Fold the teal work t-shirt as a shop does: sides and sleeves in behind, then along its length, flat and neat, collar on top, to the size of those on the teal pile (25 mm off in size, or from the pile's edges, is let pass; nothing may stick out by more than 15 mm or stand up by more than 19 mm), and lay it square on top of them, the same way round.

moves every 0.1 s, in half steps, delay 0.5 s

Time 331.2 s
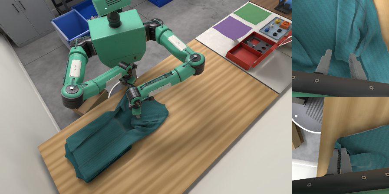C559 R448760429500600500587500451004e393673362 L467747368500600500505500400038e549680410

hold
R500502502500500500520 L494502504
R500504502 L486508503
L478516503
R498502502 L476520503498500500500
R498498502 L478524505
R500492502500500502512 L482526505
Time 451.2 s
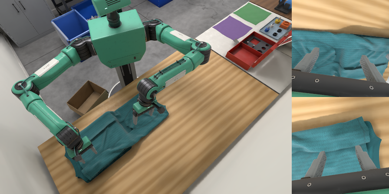C559 R403733301519595475422499437064e323679378 L478706341484596478424474441090e554666416

R519458523482504493500
R517470517486502495500
R511480513490502497500
R506488508
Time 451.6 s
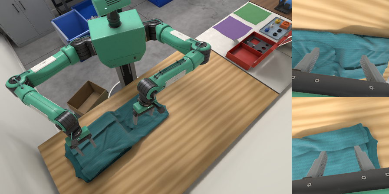C559 R406720307524588458420494440060e316676383 L478705341483596478424474441090e554666416

R502494504498500498500
hold
hold
hold
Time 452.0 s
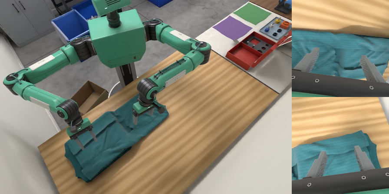C559 R409712311527580446418490444060e313675386 L478706341484596478424474441090e554666416

R496502508504500502492 L494502500500500500492
R487506511508500504500 L486506493
R477512515512498507494 L475510487498500500492
R471516520516498509500 L465514482498500502500
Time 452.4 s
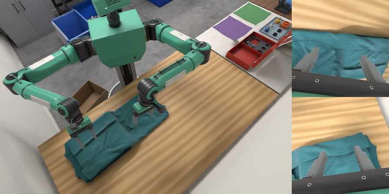C559 R409710312528578444418489444060e312675387 L478706341484596478424474441090e554666416

R464520526520498509500 L457518477498500502492
R460522528521498511500 L453520473
R458524528521498511500 L451520473498500502492
R458522530521498511500 L451520473496500502500e453508475
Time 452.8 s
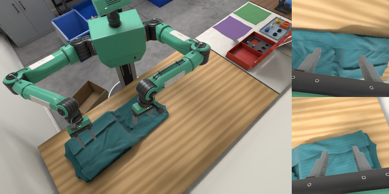C559 R408711313527580446418490444052e312675387 L477706340484596479424474441082e553667415

R458522530523498511500e496496506 L451520473496500502492
R458522530523498513500 L451518473
R458520530523498513500 L451522473498500502495
R458520530521498511500 L451522473
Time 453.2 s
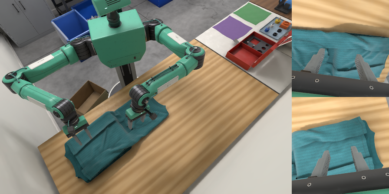C559 R400716318522588458420492441046e309675389 L468710335483596478424473441067e545669410

R462518528520498509500 L457518475
R467516524518498509500 L463514480
R475512519514500509500 L473510486498500502500
R485506513510500507500 L482506491
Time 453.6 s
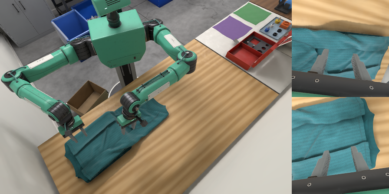C559 R391721323515595474421495439046e307675391 L457715328482595476424471442051e535671405

R493502510 L492502496
L498500500498500500500
hold
hold
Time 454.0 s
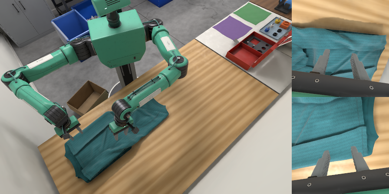C559 R383726329508599489422499437046e306677393 L447720322482595475424470442046e524674401

hold
R504498502 L504498504500498500500
R508498502500498500500 L508498506 B501500498
R512496503 L512496507e506494502 B502499496
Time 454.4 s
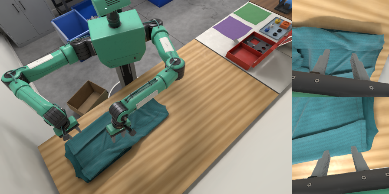C559 R380727330505600493422500437046e306677393 L444721320481595475424469442046e521675400

R514496503500498500500 L516496507500498500500 B502499495
R516498503500498500500 L518498509 B502499494
R520498505500496500500 L521498513500498500500 B503498492
R524498503 L525496513500496500500 B504498491
R528498504500496500500 L527498512500494500500 B504498490
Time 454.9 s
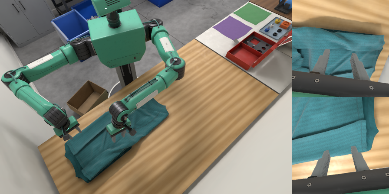C559 R381727330505600493423500437046e306677393 L445721321481595474425469442046e522675400

R530498504500496500500 L533500512 B505498489
R534496506500494500500 L535498518500496500500 B505497487
R536498504500494500500 L537496518500494500500 B506497486
R538498504498494500500 L539498518500494500500e533494512 B506497485
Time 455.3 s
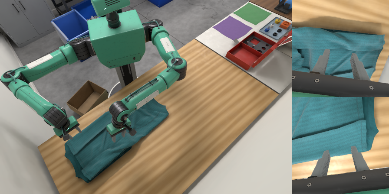C559 R381727331505600494423500437046e305676392 L445721321481595474424469442046e524674398

R542498506498494500500e525490477 L545498521500492500500 B507496484
R546496507500492500500 L549498523500492500500 B507496483
R548496507500492500500 L549498523500492500500 B507496482
R550500507500492500500 L551498523500492500500 B507496481
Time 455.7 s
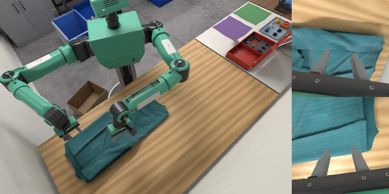C559 R381727330505600494423500437046e305675391 L445721321481595474424469442046e527674394

R552498507500492500500 L555498525500492500500 B508496480
R552498505500492500500 L557498525500492500500 B509496479
R554498505500492500500 L559498525500492500500 B509495478
R558498507500490500500 L559498525500492500500e551496525 B509495478
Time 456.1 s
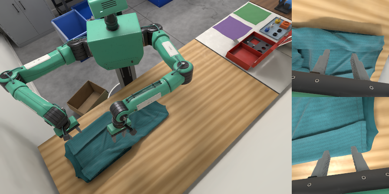C559 R381727330505600493423500436046e304674390 L445721321481595474425469442046e530673390

R558496507500490500500e538490470 L559498527500492500500e551494525 B509495477
R560496507500490500500e536492470 L562498530500490500500 B509495476
R560498507500490500500e540492468 L564498530502490500500 B510495476
R562498508500490500500 L564498528502490500500 B510495476
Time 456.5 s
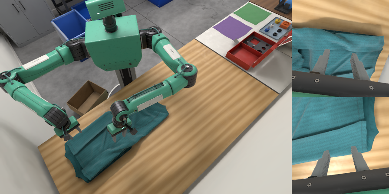C559 R381727330505600494423500436046e303673388 L446721321481595474425469442046e534673385

R562498506500490500500 L564500528500490500500 B510494476
R562498508500490498500 L566500530500490500500 B510494475
R562498508498490498500 L564498530500490498500 B510495475
R562498508498490500500 L564498530500490498500e552498535 B510495475
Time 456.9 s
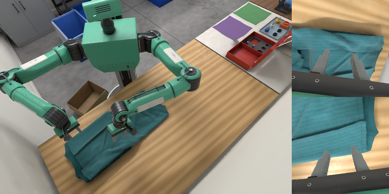C559 R381727330505600494423500436046e302671386 L445721321481595473425469442046e538672379

R564498508500490500500 L566498530500490500500e554498537 B510494475
R562498508500490500500 L564498530500490500500e554504537 B510494475
R560500507500490500500 L562498530500490500500e552508537 B510495475
R560500507500490500500 L562498530500490500500e552506539 B510495476
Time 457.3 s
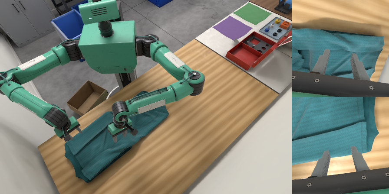C559 R382727330505600494423500436046e301670384 L446721320481595474425469442046e541673373

R560498507500490500500 L562498528500490500500e548504539 B510495476
R560496507500490500500 L562498528502490498500 B510495476
R556498507500492500500 L559498527502490498500 B509495477
R554500507500492500500 L557498527500492500500 B509495478
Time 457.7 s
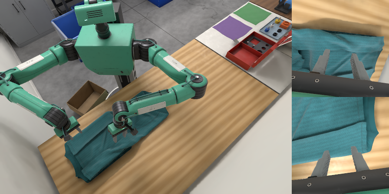C559 R382727330505600493423500436046e300669383 L446721320481595474425469442046e543673368

R552498507498492500500e537494476 L555498527500492500500 B509495478
R552498507498490500500e535492478 L555498525500492500500 B509495479
R550498507500490498500 L553498523500492500500 B508496480
R548500507500492498500 L551498523500492500500 B508496481
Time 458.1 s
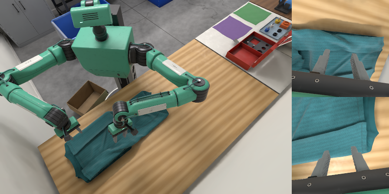C559 R382727329505600494423500436046e300668381 L446721320481595474425469441046e544674364

R544498505500494500500 L547498523500492498500 B507496481
R542498504500494500500 L543498523500492498500 B507496482
R538498506500494500500 L539498520500494500500 B507497483
R536498506500494500500 L539498520500494500500 B506497485
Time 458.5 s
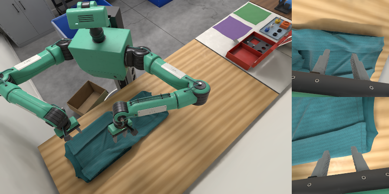C559 R382727329505600493423499436046e299667381 L446721320481595474425469441046e545676361

R534498506500494500500 L537500518500494500500 B505497486
R532498506498494500500 L533498518500494500500 B505497487
R528498506498494500500 L527498516 B505497488
R524498503500496498500 L523498511500496498500 B505498489
